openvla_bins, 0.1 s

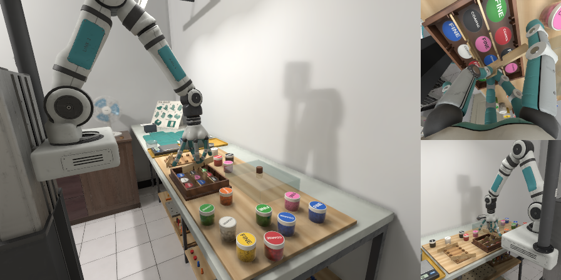R -52 82 841, 9 98 19, 64 9 -76, 0, tips 0 -7 146, 91 -30 145, 6 7 147, -5 6 147, -95 -31 143. Base. Camera 1264, -4 -97 -25

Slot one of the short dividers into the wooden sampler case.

132 132 119 126 139 130 22 128 128 128 128 128 128 128 128 128 128 128 128 128 128 128 128 128 128
